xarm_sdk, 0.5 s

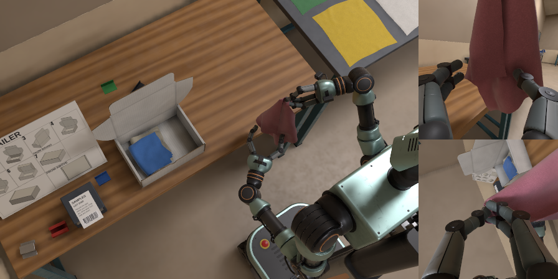R 449 -19 1141, 36 89 -28, -34 -15 -93, 0, tips 0 -4 146, 12 5 148, -12 2 146. L 436 39 951, 61 -77 18, -78 -62 0, 83, tips 0 50 145, 12 -49 146, -12 -49 147. Base. Camera 76 652 2476, 28 -25 -93, -56 -83 6
right.set_servo_cartesian([448.9, -18.7, 1140.7, -106.7, 14.2, -26.5])
right.set_gripper_position(0)
right.move_thumb(0.0, -3.6, 145.6)
right.move_index(11.5, 4.6, 148.1)
right.move_middle(-11.5, 2.1, 146.1)
left.set_servo_cartesian([435.7, 38.7, 950.9, 1.2, -79.8, 127.4])
left.set_gripper_position(557)
left.move_thumb(0.0, 50.3, 145.4)
left.move_index(11.5, -49.5, 146.4)
left.move_middle(-11.5, -49.3, 146.6)
base.move(0.0, 0.0, 0.0)

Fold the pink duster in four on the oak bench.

right.set_servo_cartesian([448.8, -18.9, 1140.8, -106.7, 14.2, -26.5])
right.set_gripper_position(2)
right.move_thumb(0.0, 7.2, 140.9)
right.move_index(11.5, -7.4, 142.6)
right.move_middle(-11.5, -3.5, 143.4)
left.set_servo_cartesian([458.5, 39.4, 952.7, 0.7, -79.7, 128.0])
left.set_gripper_position(566)
left.move_thumb(0.0, 50.9, 145.3)
left.move_index(11.5, -50.4, 146.2)
left.move_middle(-11.5, -49.8, 146.5)
base.move(0.2, 0.1, 0.0)
